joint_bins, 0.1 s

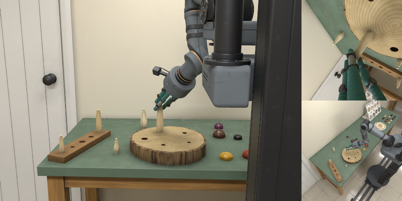R joints -68 57 65 134 4 -80 105, 532 318 977, 63 43 -64, -53 -36 -76, 24. Torso joints 932. Base. Camera -705 279 1274, 97 6 -22, 6 -100 0

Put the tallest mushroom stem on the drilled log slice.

128 128 130 127 128 128 128 0 128 128 128 128
